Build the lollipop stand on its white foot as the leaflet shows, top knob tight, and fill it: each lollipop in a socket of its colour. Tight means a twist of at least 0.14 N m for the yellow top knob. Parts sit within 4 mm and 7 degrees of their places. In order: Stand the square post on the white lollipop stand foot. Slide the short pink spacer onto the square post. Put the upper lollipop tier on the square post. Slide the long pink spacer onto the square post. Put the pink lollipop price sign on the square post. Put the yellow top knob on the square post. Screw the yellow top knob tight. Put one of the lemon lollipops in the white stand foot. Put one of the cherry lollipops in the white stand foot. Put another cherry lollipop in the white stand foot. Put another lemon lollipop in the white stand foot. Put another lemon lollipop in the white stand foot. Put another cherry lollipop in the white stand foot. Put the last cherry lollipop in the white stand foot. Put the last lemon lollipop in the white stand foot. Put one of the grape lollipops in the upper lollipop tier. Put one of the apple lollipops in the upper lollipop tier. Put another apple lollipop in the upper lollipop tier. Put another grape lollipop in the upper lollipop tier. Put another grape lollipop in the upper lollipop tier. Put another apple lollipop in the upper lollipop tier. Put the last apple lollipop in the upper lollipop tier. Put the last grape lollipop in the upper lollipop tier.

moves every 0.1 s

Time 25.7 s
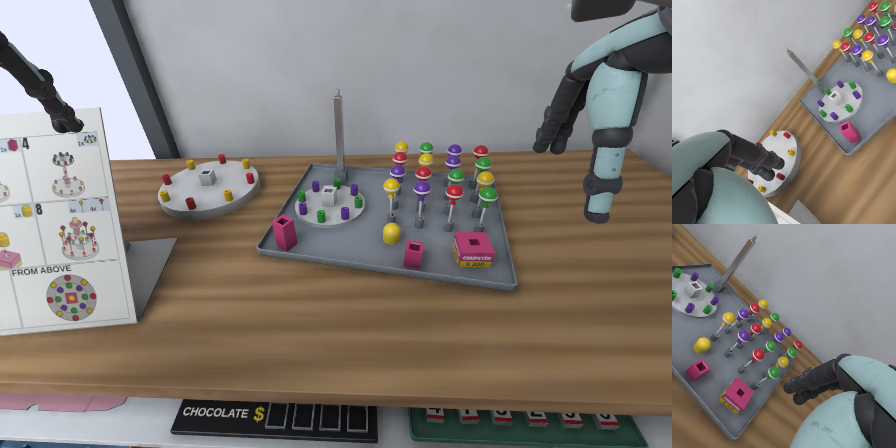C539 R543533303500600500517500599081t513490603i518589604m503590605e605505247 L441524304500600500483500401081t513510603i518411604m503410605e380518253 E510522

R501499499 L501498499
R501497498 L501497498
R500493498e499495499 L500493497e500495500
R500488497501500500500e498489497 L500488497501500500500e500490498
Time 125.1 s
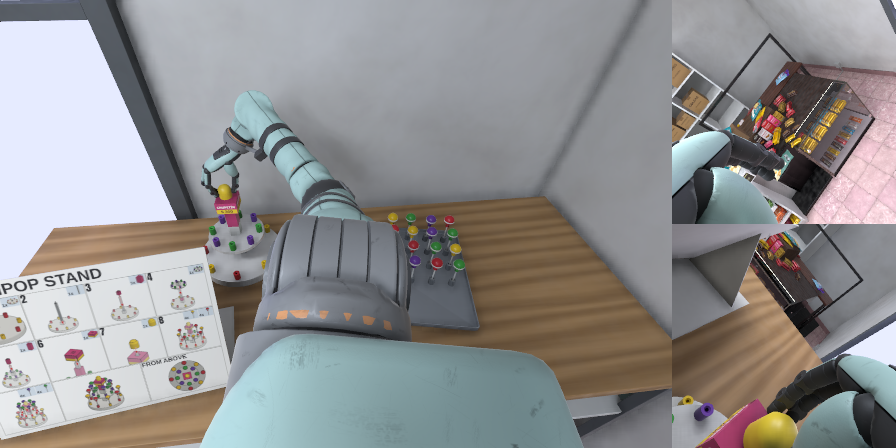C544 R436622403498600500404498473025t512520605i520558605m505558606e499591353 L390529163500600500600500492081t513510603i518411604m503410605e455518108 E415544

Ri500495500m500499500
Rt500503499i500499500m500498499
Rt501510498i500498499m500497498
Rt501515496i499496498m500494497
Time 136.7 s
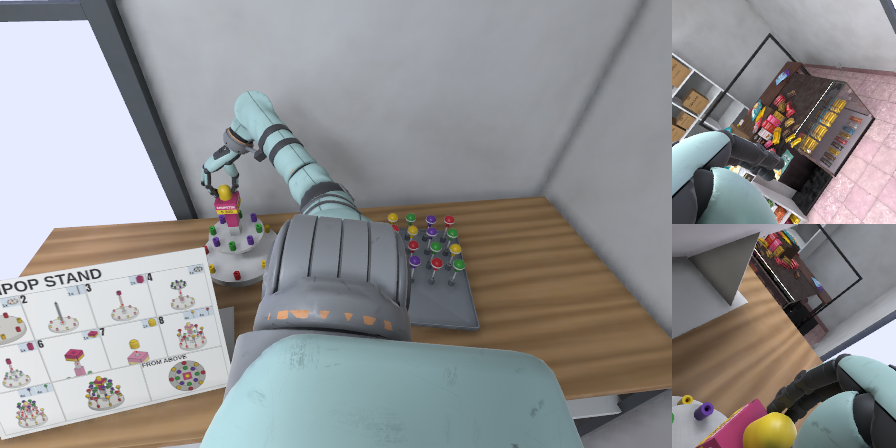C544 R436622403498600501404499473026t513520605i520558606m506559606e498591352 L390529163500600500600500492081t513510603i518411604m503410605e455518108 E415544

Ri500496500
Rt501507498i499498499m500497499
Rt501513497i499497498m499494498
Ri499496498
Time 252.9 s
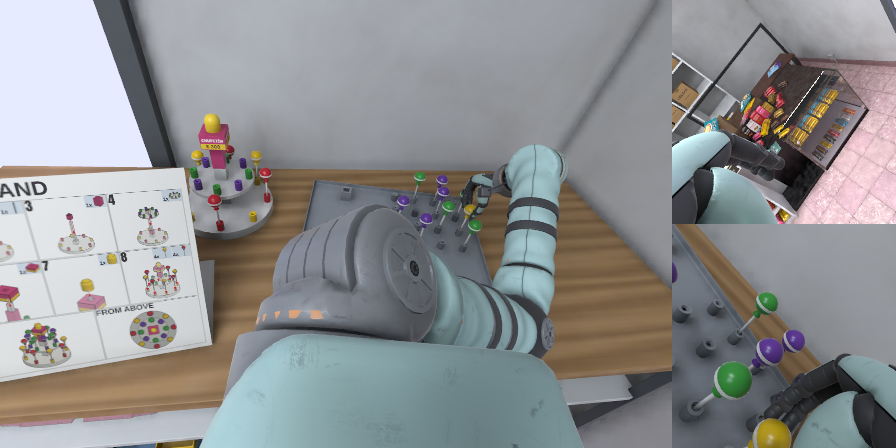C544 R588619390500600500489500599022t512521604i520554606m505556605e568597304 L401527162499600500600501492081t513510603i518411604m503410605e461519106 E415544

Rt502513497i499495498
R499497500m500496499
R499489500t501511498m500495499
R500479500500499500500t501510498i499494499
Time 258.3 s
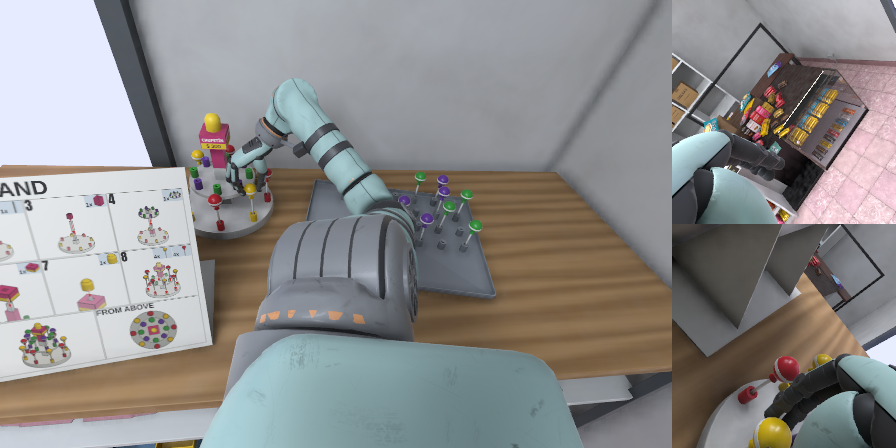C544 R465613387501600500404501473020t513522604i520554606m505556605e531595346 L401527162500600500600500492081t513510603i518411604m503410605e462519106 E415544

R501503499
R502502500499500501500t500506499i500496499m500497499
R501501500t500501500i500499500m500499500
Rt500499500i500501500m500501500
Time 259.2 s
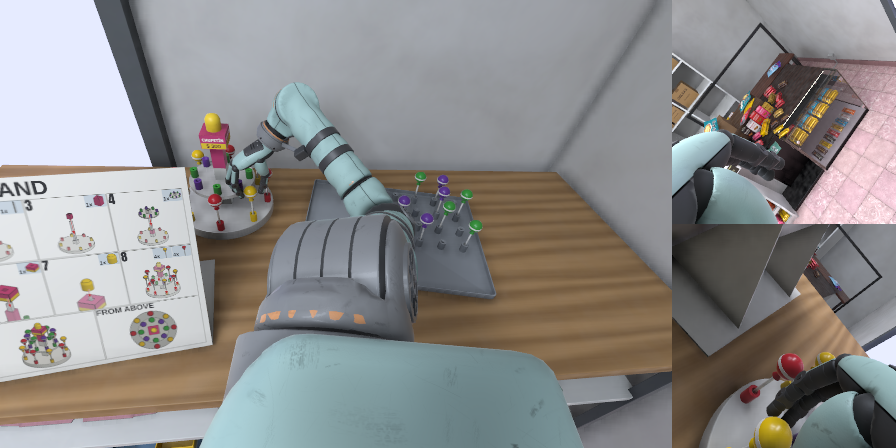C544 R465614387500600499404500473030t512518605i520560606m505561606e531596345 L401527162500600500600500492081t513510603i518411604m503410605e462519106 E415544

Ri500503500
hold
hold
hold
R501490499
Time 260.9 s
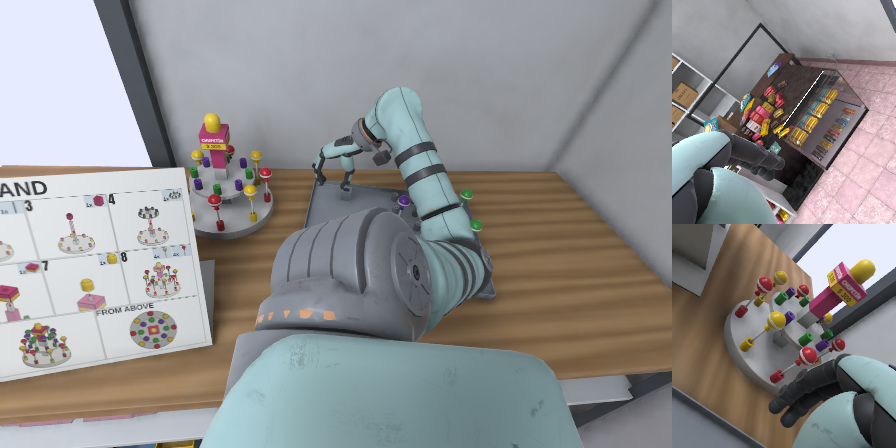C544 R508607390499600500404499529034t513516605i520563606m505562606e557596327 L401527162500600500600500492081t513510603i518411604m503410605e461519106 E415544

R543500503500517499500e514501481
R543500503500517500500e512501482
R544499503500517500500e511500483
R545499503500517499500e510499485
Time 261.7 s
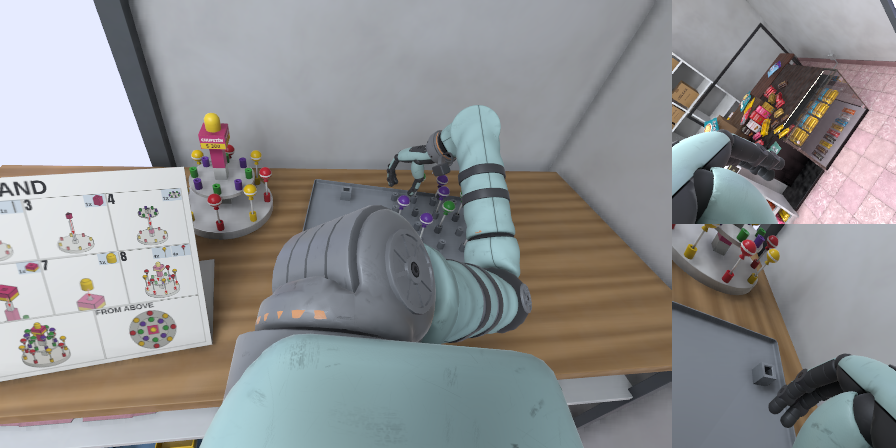C544 R548609394499600500431500573034t513516605i520563606m505562606e565596314 L401527162499600500600501492081t513510603i518411604m503410605e461519106 E415544

R511511500500505500500
R503507500
hold
hold
hold
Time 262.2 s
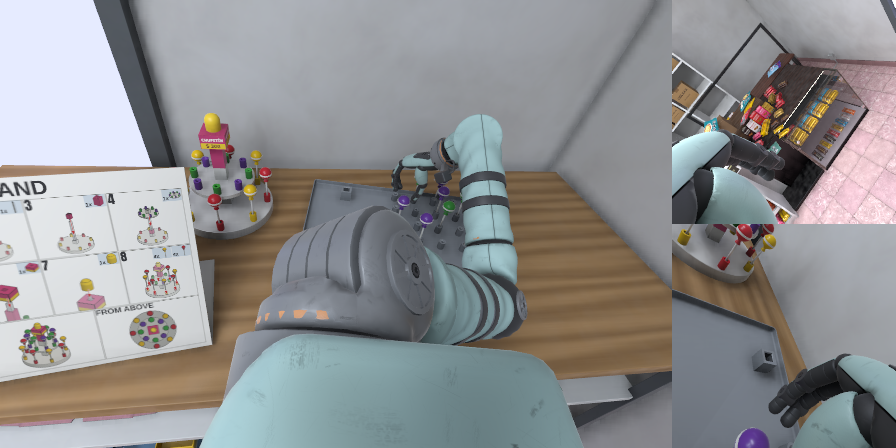C544 R550612394500600500433500574034t513516605i520563606m505562606e564598313 L401527162499600500600501492081t513510603i518411604m503410605e461519106 E415544

hold
hold
R499499500
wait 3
R500503500
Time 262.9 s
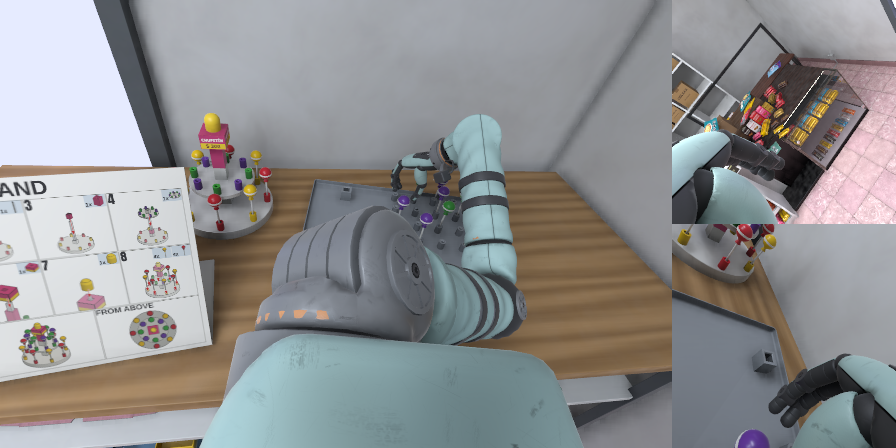C544 R550612394500600500433500574034t513516605i520563606m505562606e564598313 L401527162499600500600501492081t513510603i518411604m503410605e461519106 E415544

R500507500500500499500
R500510500
R500512501t500503500i500494500m500496500
R500509500t500506500i500492500m500494500
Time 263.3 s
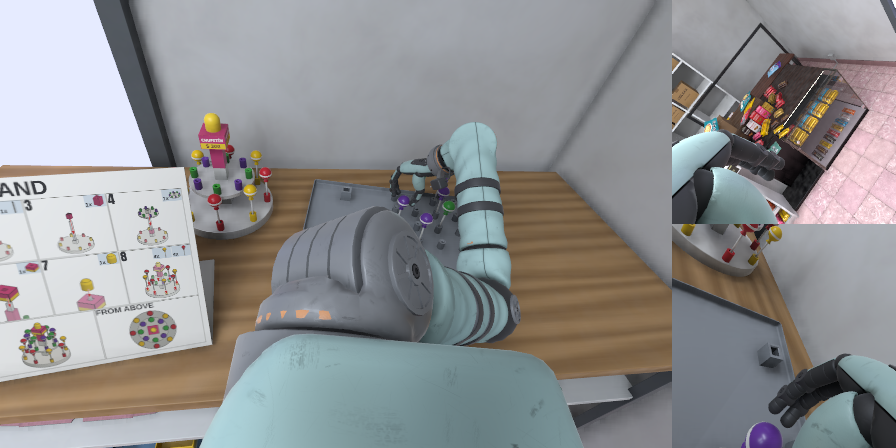C544 R550617394500600500433500574032t513516605i520562606m505561606e562600312 L401527162499600500600501492081t513510603i518411604m503410605e461519106 E415544

R500504500i500492499
Rt500505500i500492499m500494500
Rt499500500i500493500m500494500
Rt500503499i500498499m500498499
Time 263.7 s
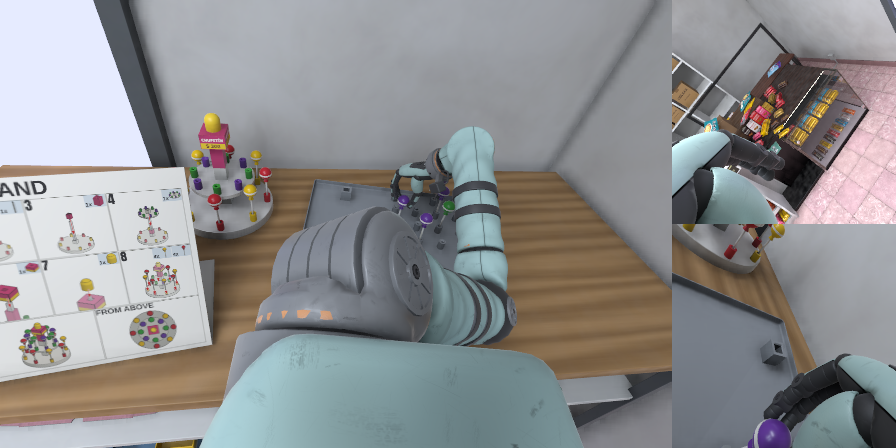C544 R550618394500600500433500574022t513520605i521553606m505555606e562601312 L401527162499600500600501492081t513510603i518411604m503410605e461519106 E415544

Rt501509498i499498499m500498498
Rt501514497i499498498m500498498
Rt501513497i499496499m500496498
R500497499i499494498m500494498
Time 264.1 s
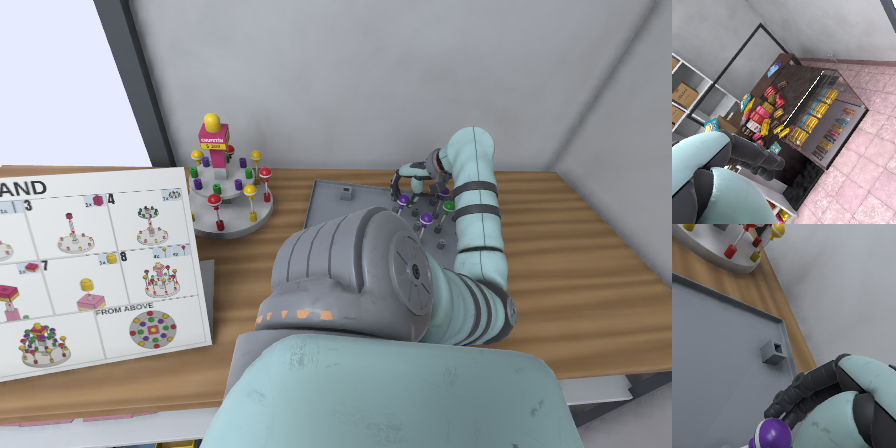C544 R550619394500600500433500574020t513522604i520554605m505556605e562601312 L401527162499600500600501492081t513510603i518411604m503410605e461519106 E415544

R500489499
R498481500i499493498
R490477503500502500500e503492507
R481477507500503500500
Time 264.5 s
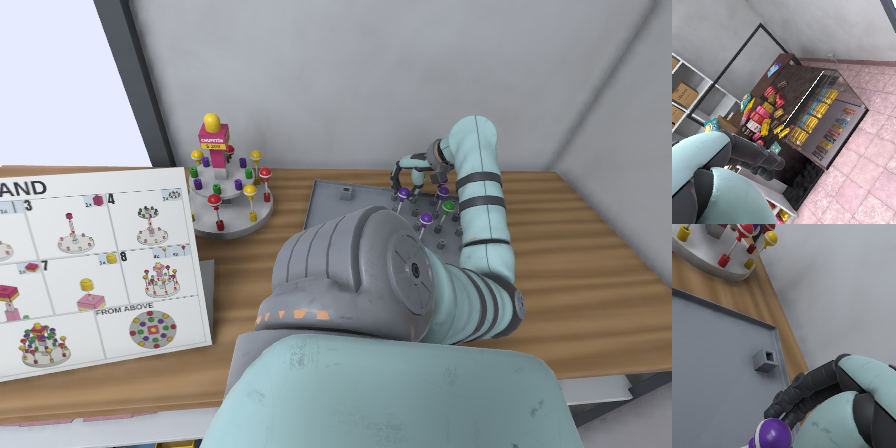C544 R548612395500600500434500575020t513522604i520553605m506556605e563598314 L401527162499600500600501492081t513510603i518411604m503410605e461519106 E415544

R467480512500505500500
R456483516500506500500e492496520
R451485517501507500500e487498524
R449485517501508500500e485496526
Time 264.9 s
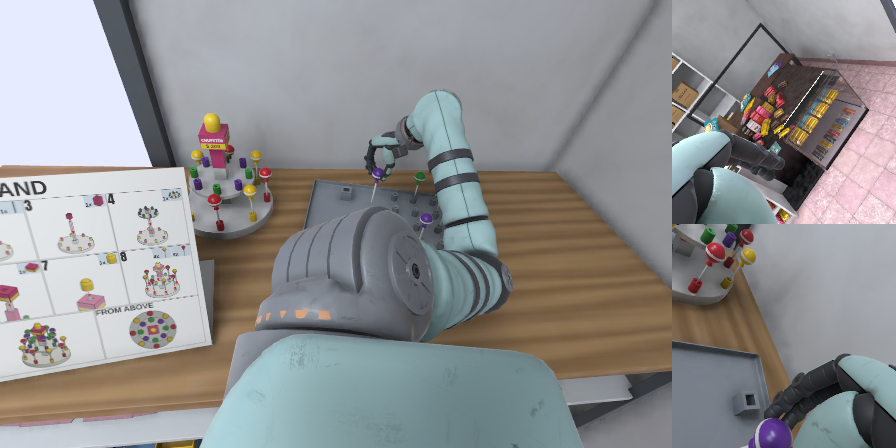C544 R531605401501600500441501581020t513522604i520553605m506556605e560596322 L401527162499600500600501492081t513510603i518411604m503410605e461519106 E415544

R449485517500508500500e483493528
R451485517500508500500e481491530
R451485517501508500500e479490530
R450485517501508500500e476488530
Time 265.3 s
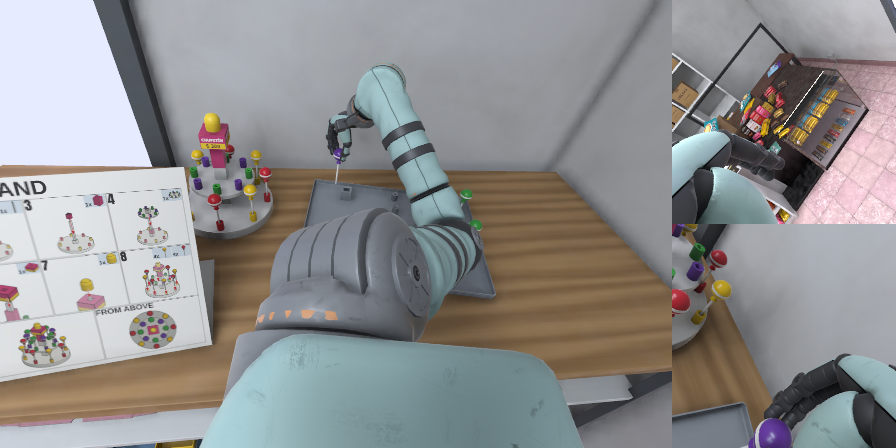C544 R508599409502600500452501588020t513522604i520553605m506556605e552591335 L401527162499600500600501492081t513510603i518411604m503410605e461519106 E415544

R450485517501508501500e473486530
R451485517501508501500e471484529
R451485516501508500500e468482528
R451485515501509500500e465480527
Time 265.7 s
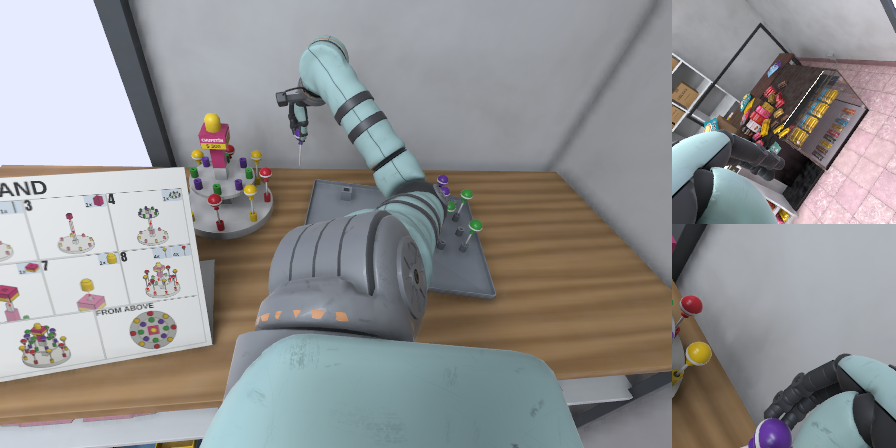C544 R486593416502600500463501593020t513522604i520553605m506556605e539584348 L401527162499600500600501492081t513510603i518411604m503410605e462519106 E415544

R450485514501509500500e464478524
R449485513501508500500e461476522
R449484510501508500500
R449484507501508501500
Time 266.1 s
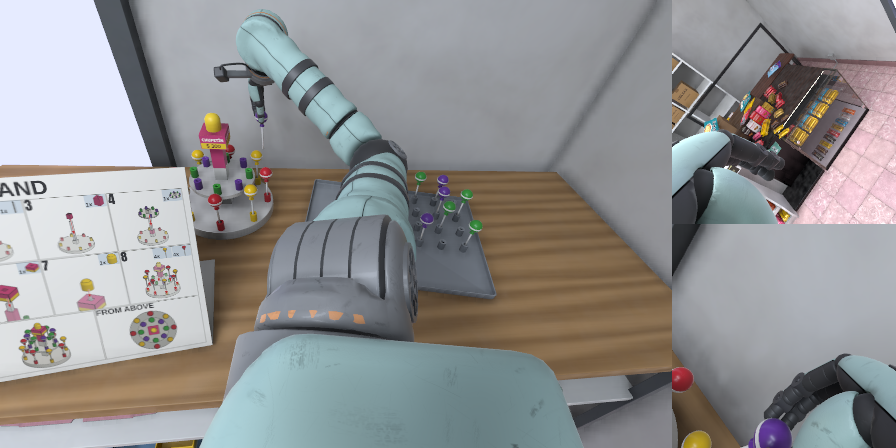C544 R463587422503600500476501597020t513522604i520553605m506555605e522573358 L401527162499600500600501492081t513510603i518411604m503410605e462519106 E415544

R449484502501507501500
R451485494500507500500
R459488482500507501500
R467494473501506501500
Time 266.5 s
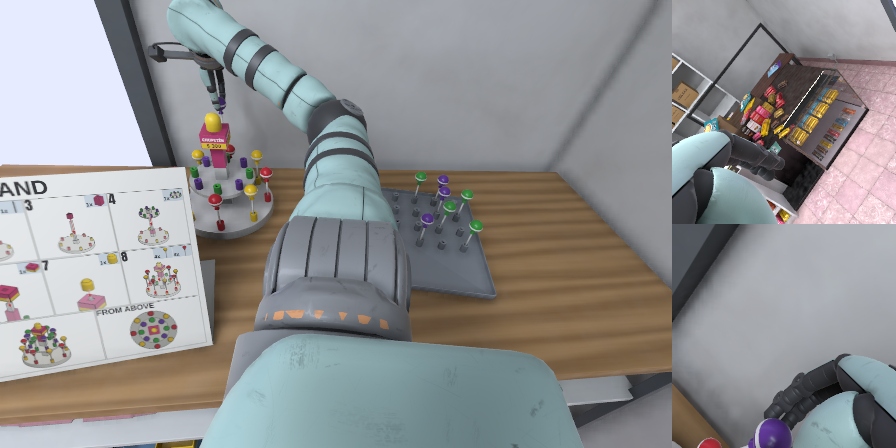C544 R443582420503600500488500599020t513522604i520553605m506555605e506561362 L401527162500600500600500492081t513510603i518411604m503410605e462519106 E415544

R475505473500505501500
R483514480500504501500
R491517489
R498514495499501500500
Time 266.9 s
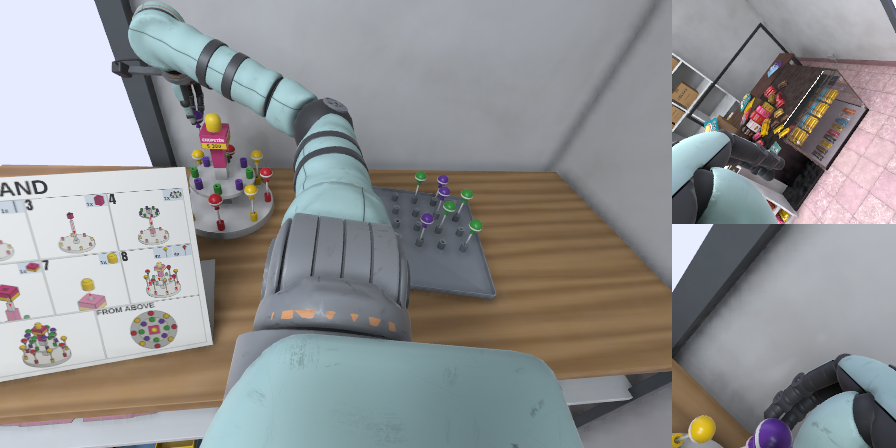C544 R434587411503600501494499600020t513522604i520553605m506555605e502563362 L401527162499600500600501492081t513510603i518411604m503410605e462519106 E415544

R501507498
hold
hold
hold
Rt502512497
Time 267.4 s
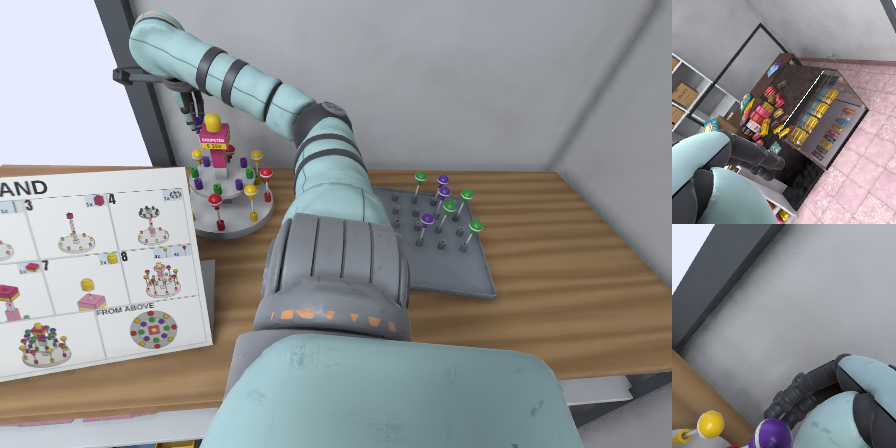C544 R434590411503600500494500600020t513522604i520553605m506555605e502564362 L401527162500600500600500492081t513510603i518411604m503410605e462519106 E415544

hold
R502498499
hold
hold
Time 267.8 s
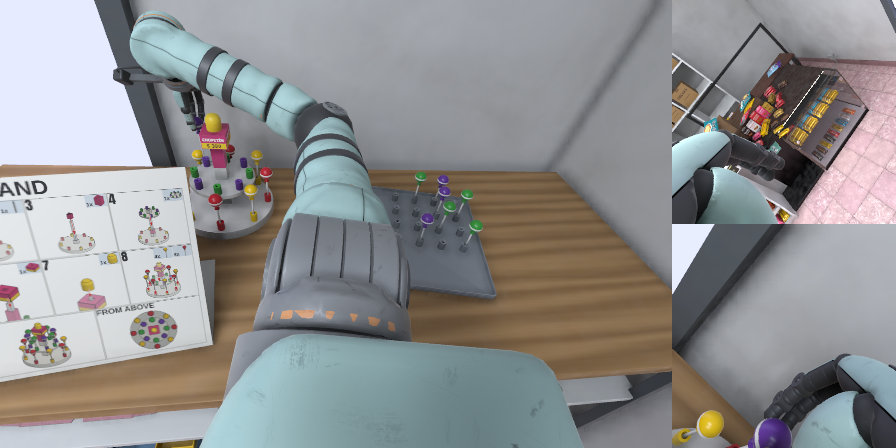C544 R434590411503600500494500600020t513522604i520553605m506555605e502564362 L401527162500600500600500492081t513510603i518411604m503410605e462519106 E415544

hold
R502498499
R503499500
R503501501
R502502501
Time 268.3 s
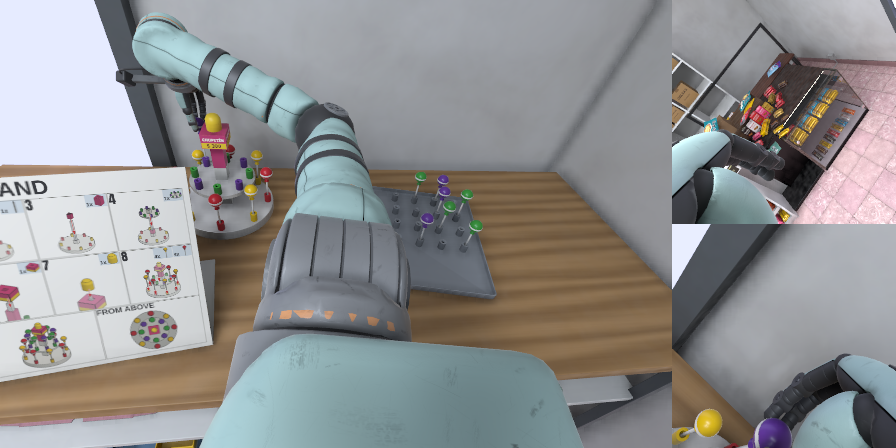C544 R435590411503600500494500600020t513522604i520553605m506555605e503564362 L401527162500600500600500492081t513510603i518411604m503410605e462519106 E415544

R501503500
R501504499
R501504499
R500503498501500499500
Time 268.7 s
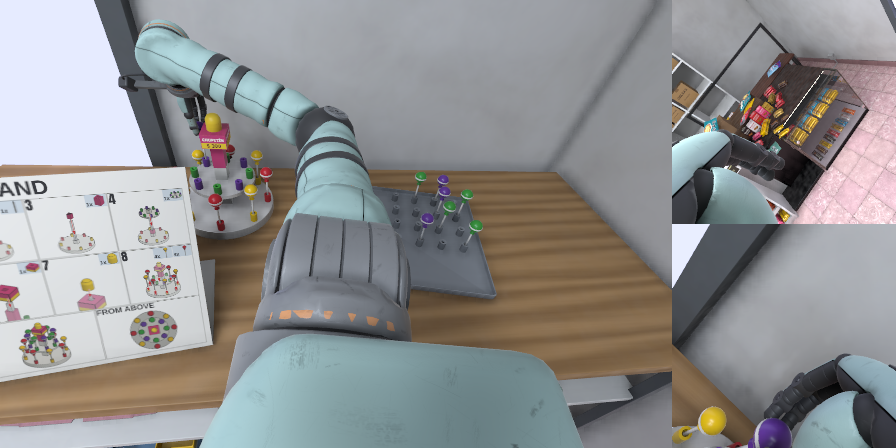C544 R435593412503600500494500600020t513522604i520553605m506555605e503565361 L401527162500600500600500492081t513510603i518411604m503410605e462519106 E415544

R500503498
R500503498501500499500
R500503498502500499500
R500503498
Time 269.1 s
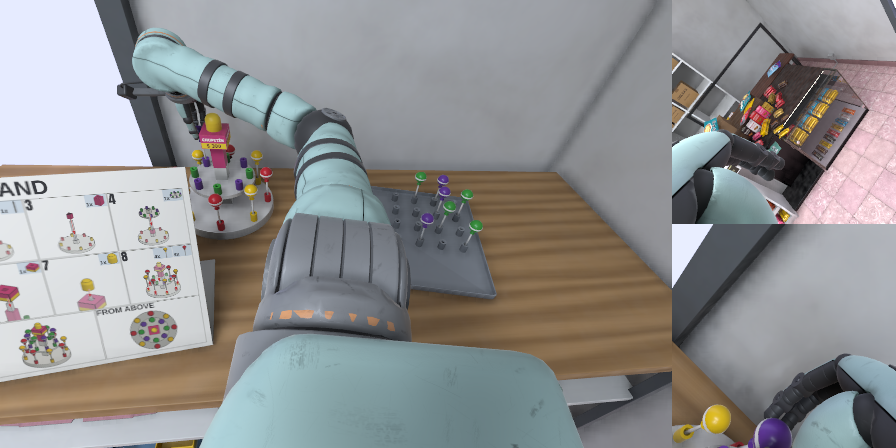C544 R434595411505600502494498600020t513522604i520553605m506555605e503566361 L401527162500600500600500492081t513510603i518411604m503410605e462519106 E415544

R501503498501500499500t500507498i499497499m500497499
R501501499t500501500i500499500m500499500
Rt500499500i500501500m500501500
Rt500499500i500502500m500502500
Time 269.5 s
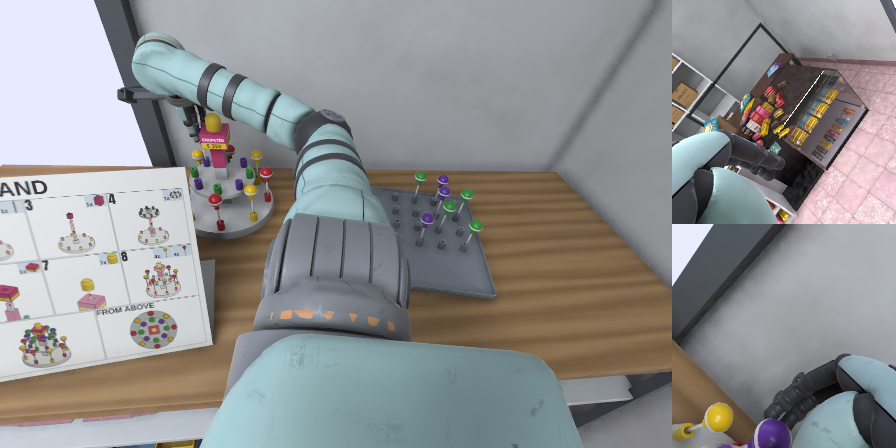C544 R434596411506600503494497600023t513520605i520554605m506556606e502566361 L401527162500600500600500492081t513510603i518411604m503410605e462519106 E415544

Rt500498500i500502500m500503500
Rt500498500i500503500m500503500
Rt500497500i500504500m500504500
Rt500498500i500505500
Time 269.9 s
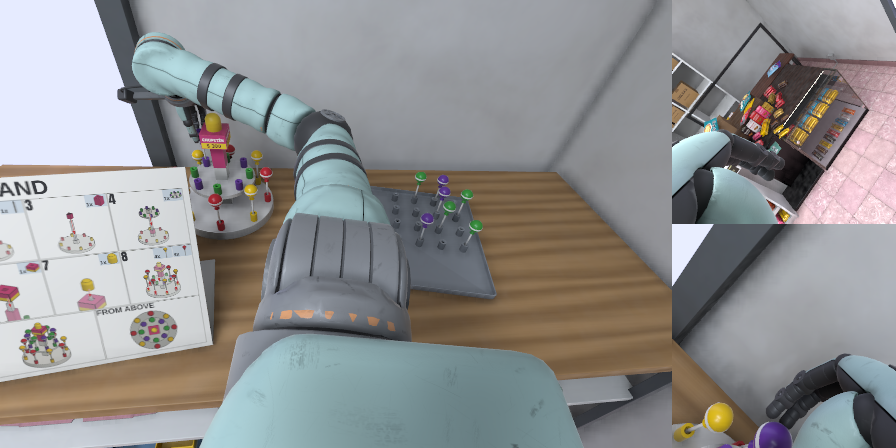C544 R434596411506600503494497600029t513518605i520558605m506560605e502566361 L401527162500600500600500492081t513510603i518411604m503410605e462519106 E415544

Rt500499500
hold
hold
hold
R501489499
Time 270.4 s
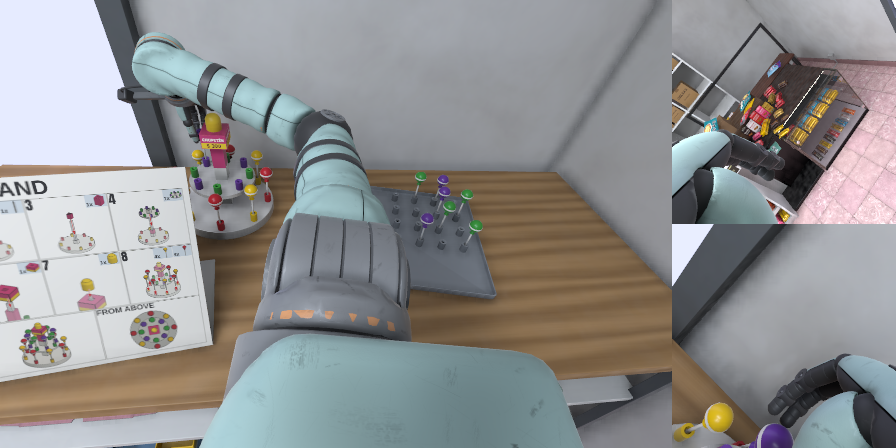C544 R434596411506600503494498600031t513517605i520561605m506562606e502566361 L401527162500600500600500492081t513510603i518411604m503410605e462519106 E415544

R501480499t500499500i500502500m500501500
R503474504501498500500e498492501
R508473510501497501500e502492501
R516482520502496501500e507495501
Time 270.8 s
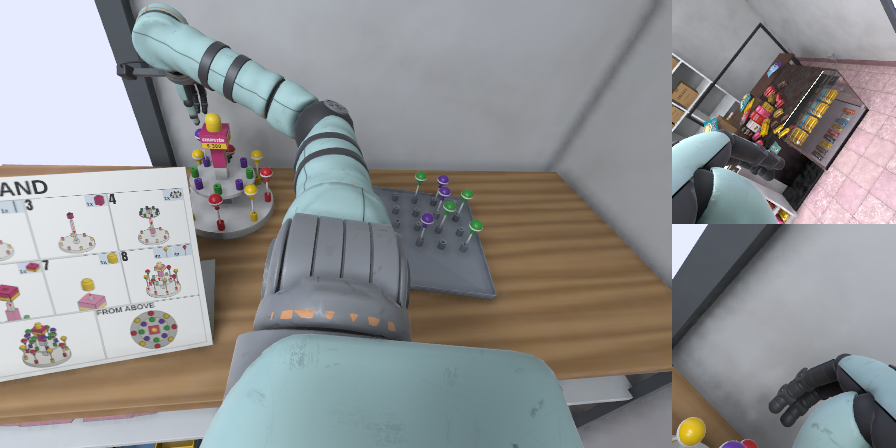C544 R436586415505600504491496600033t513517605i521563606m506562606e503563362 L401527162500600500600500492081t513510603i518411604m503410605e462519106 E415544

R524492528503495501500
R535501525503495501500
R544506517503494501500
R550508509504494501500
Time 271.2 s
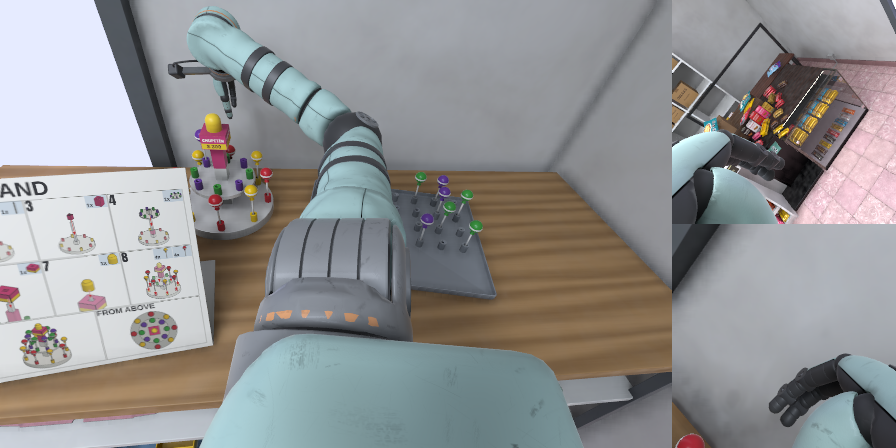C544 R452588425503600508482492598034t513516605i521563606m506562606e513566361 L401527162500600500600500492081t513510603i518411604m503410605e462519106 E415544

R553508503504494501500
R554508499504493501500
R554508497503493501500
R553509496503493501500
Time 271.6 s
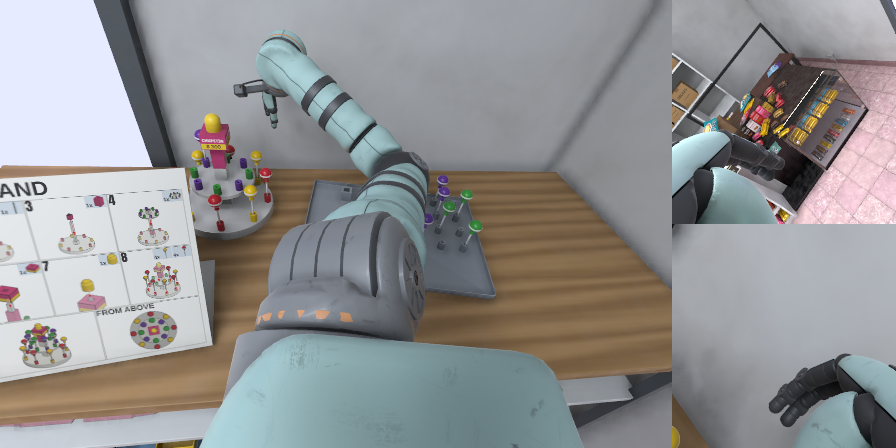C544 R475591425499599514472486595034t513516605i521563606m506562606e533577354 L401527162500600500600500492081t513510603i518411604m503410605e462519106 E415544

R553509495503493501500
R554509493503493501500
R554509492503493501500
R553509493503493502500
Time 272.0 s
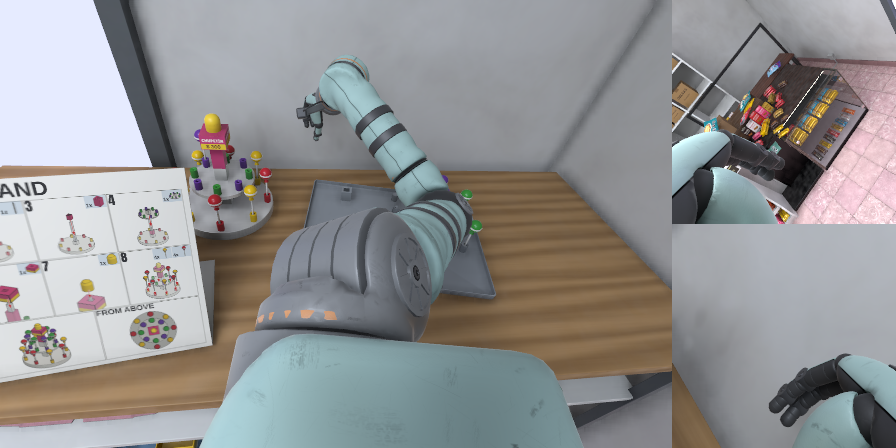C544 R499596423495598519462481591034t513516605i521563606m506562606e549585342 L401527162500600500600500492081t513510603i518411604m503410605e461519106 E415544

R553508493503493502500
R553508493503492502500e521512472
R553509493503492502500e517511474
R553509493503493502500e515508476
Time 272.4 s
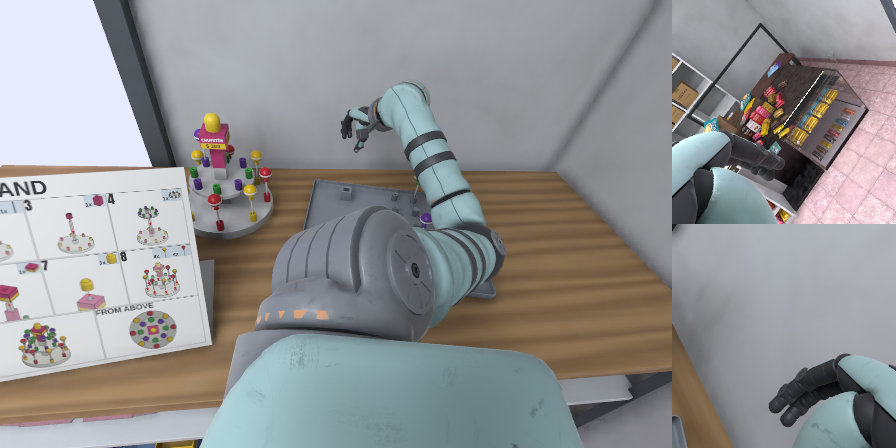C544 R522600421489597523453475584034t513516605i520563606m506562606e559590329 L401527162499600500600501492081t513510603i518411604m503410605e461519106 E415544

R553508493503493502500
R552509494502493502500
R553509494502494502500
R553509493502494502500e505499493
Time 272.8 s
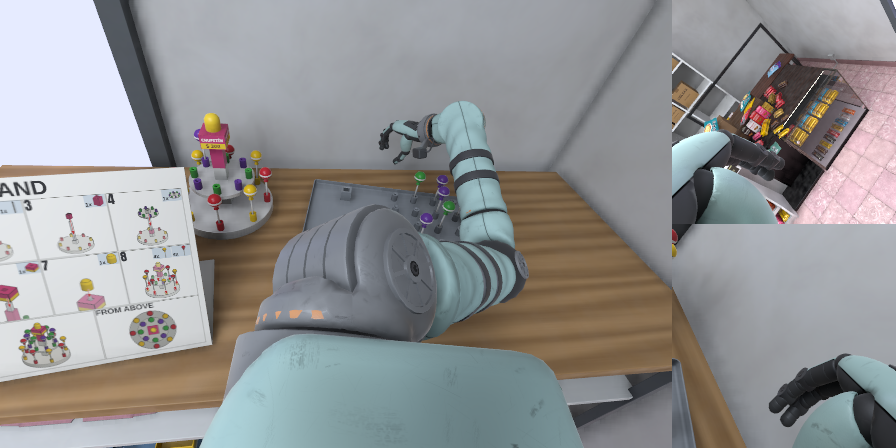C544 R545604418483595525445470578034t513516605i520563606m506562606e565590322 L401527162499600500600501492081t513510603i518411604m503410605e461519106 E415544

R552509493502494501500
R548510495502494501500
R542511496502495501500
R526513499501497501500
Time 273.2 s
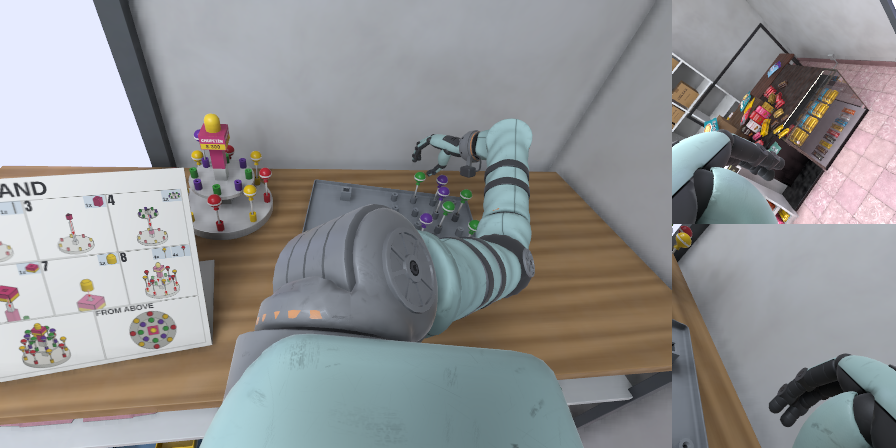C544 R565610416478594526440466572034t513516605i520563606m506562606e566588323 L401527162499600500600501492081t513510603i518411604m503410605e461519106 E415544

R510513502
R502507502500500499500
R499501500
hold
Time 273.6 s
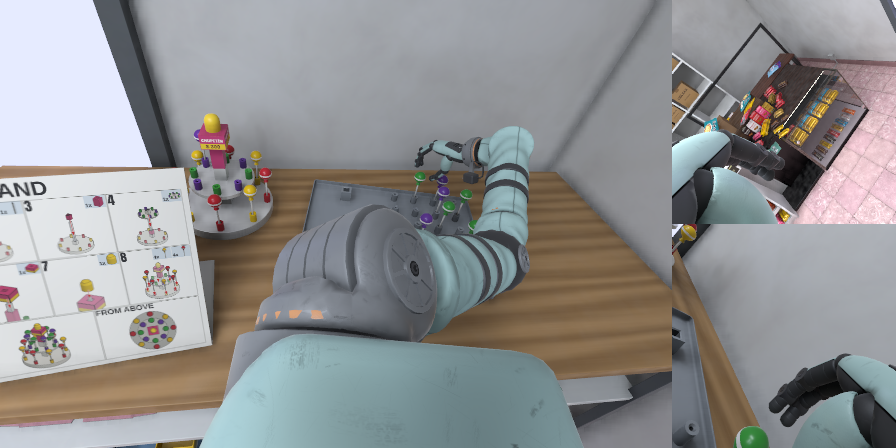C544 R566613417478594526439466572034t513516605i521563606m506562606e565588324 L401527162499600500600501492081t513510603i518411604m503410605e461519106 E415544

hold
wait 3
R499498500
hold
R499499500
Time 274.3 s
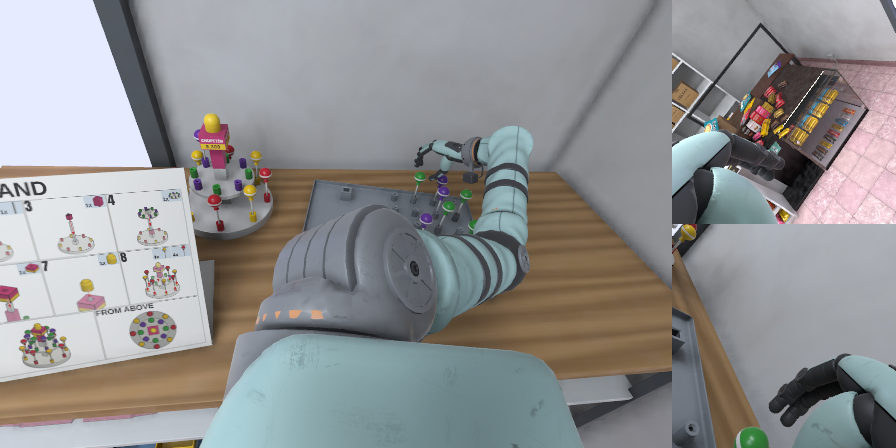C544 R566613417478594526439466572034t513516605i521563606m506562606e565588324 L401527162499600500600501492081t513510603i518411604m503410605e461519106 E415544

hold
hold
R499502500500499500500
R498506501
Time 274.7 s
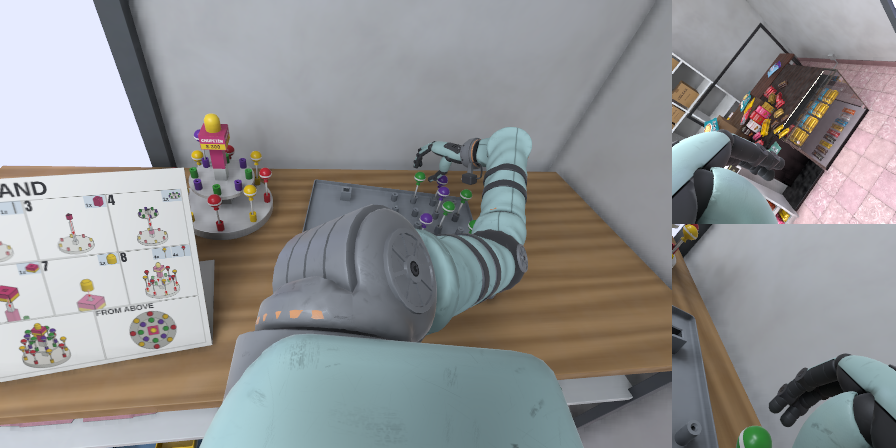C544 R566614417478594526439466571034t513516605i521563606m506562606e564588325 L401527162499600500600501492081t513510603i518411604m503410605e461519106 E415544

R498509502
R497510502t500503500i499496500m500497500
R497508502t500506500i499494500m500494500
R499504501i500494500
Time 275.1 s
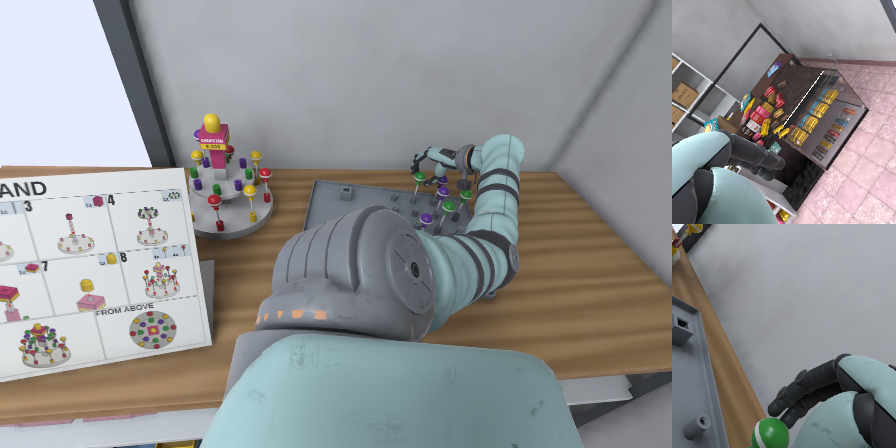C544 R565619418477594526439466571026t513520605i520559606m506559606e562589326 L401527162499600500600501492081t513510603i518411604m503410605e461519106 E415544

Rt500505500i500494500m500494500
Rt500504500i500494500m500494500
Rt500499500i500494500m500499500
Rt500503499i500498499m500498499
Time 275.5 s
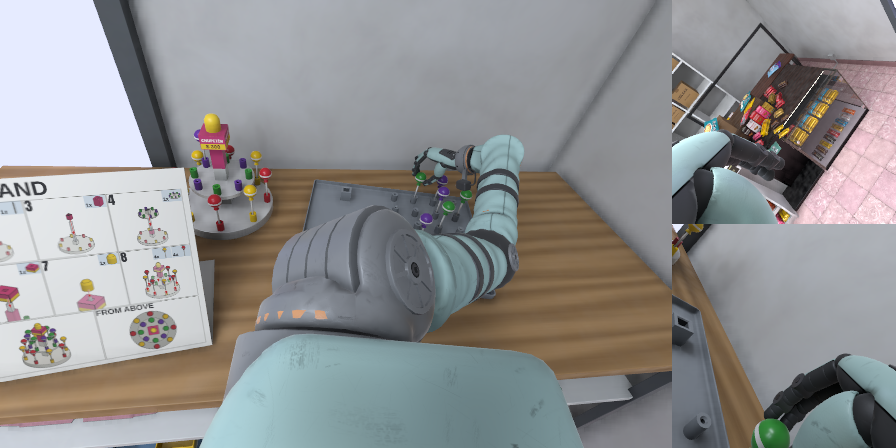C544 R565619418478594526439466571022t513521605i520554606m506556606e562589326 L401527162499600500600501492081t513510603i518411604m503410605e461519106 E415544

Rt500508498i500498499m499497498
Rt501513497i499497499m499495498
R500497500t501511497
R499490499t501511497i499495498m500494498
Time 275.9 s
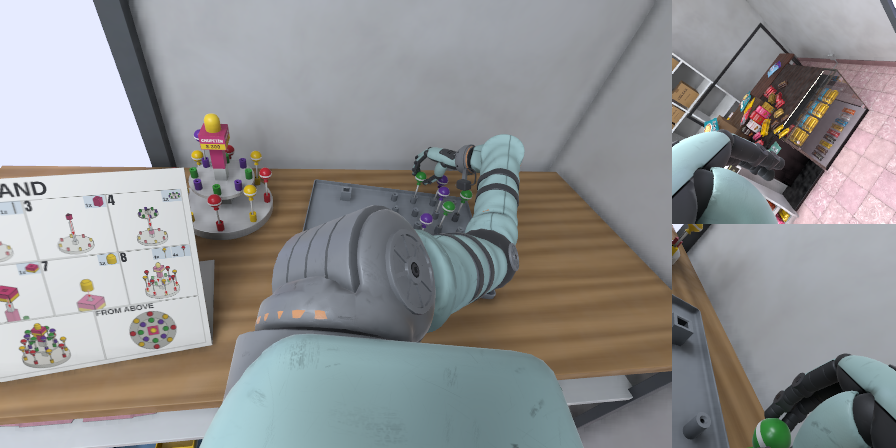C544 R565618418478594526439466571020t513523604i520554606m505556605e562589326 L401527162499600500600501492081t513510603i518411604m503410605e461519106 E415544

R498481499
R493475497
R485473494
R472474489t500511497
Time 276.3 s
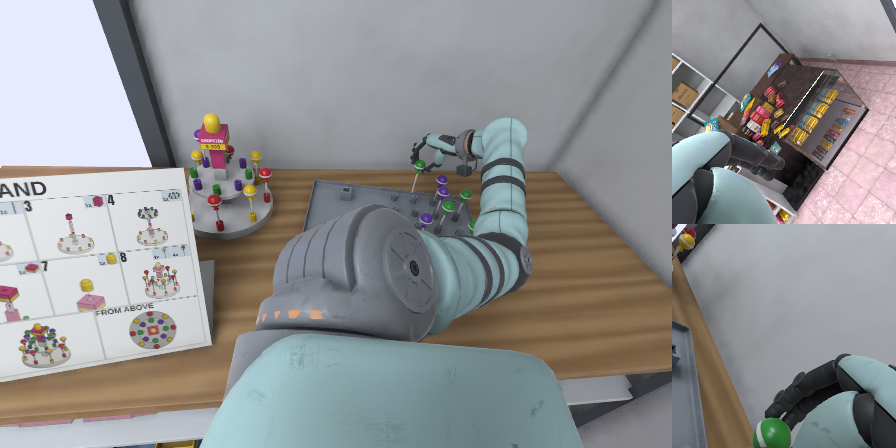C544 R560608416478594526439466572020t513522604i520554605m505556605e565588323 L401527162499600500600501492081t513510603i518411604m503410605e461519106 E415544

R460478484e504512481
R453482482500501501500e501515481
R451484481e501512484
R451487481e500509488
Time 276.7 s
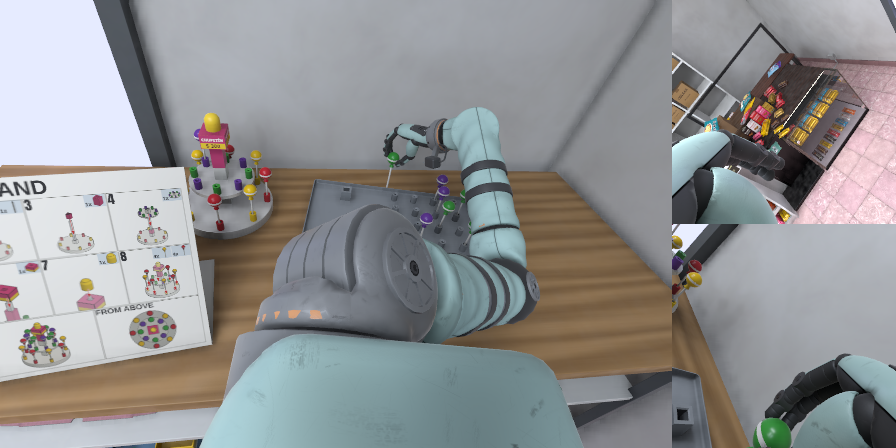C544 R540600409479594527440466572020t513523604i520554605m505556605e567593315 L401527162499600500600501492081t513510603i518411604m503410605e461519106 E415544

R450488481e499507492
R450489482e498505496
R450490482500500501500e497505499
R450489481e495504503
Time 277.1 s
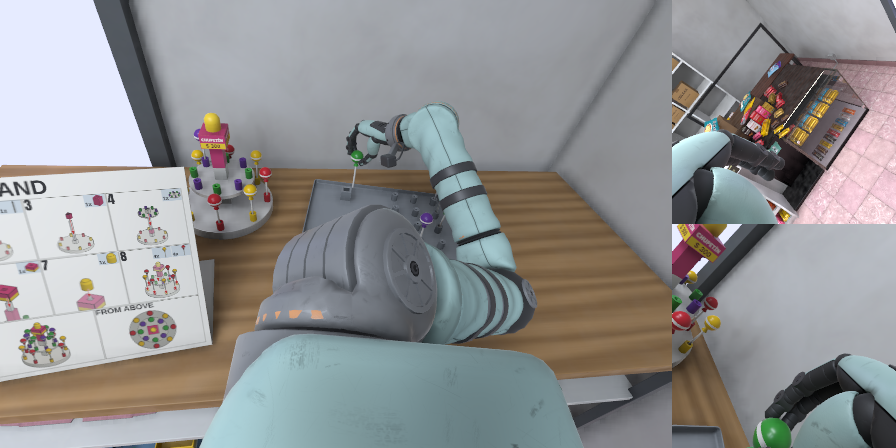C544 R518596401479594527440466573020t513523604i520554605m505556605e566595313 L401527162499600500600501492081t513510603i518411604m503410605e461519106 E415544

R450489481499500501500e494503507
R450489481e493501512
R451489481500500500500e491501515
R451489482e489500519
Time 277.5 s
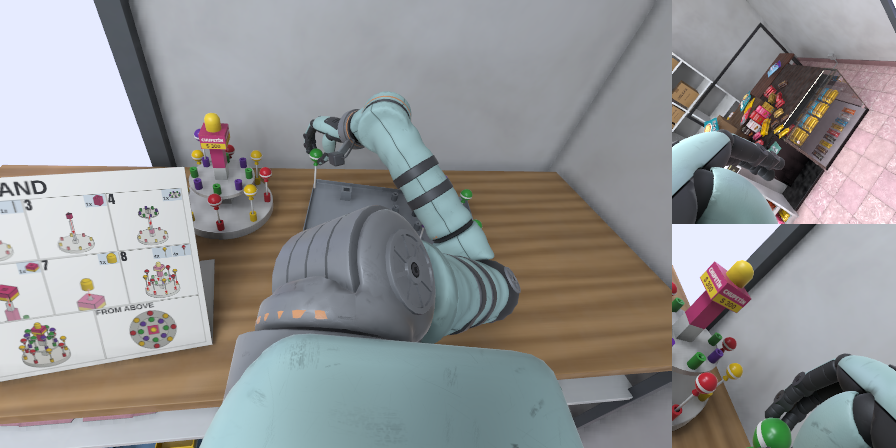C544 R496592392479594527441466573020t513523604i520554605m505556605e563596318 L401527162499600500600501492081t513510603i518411604m503410605e461519106 E415544

R451489483499501501500e486498524
R451489483e483496528
R450489484e479494531
R450489486500500500500e474492534
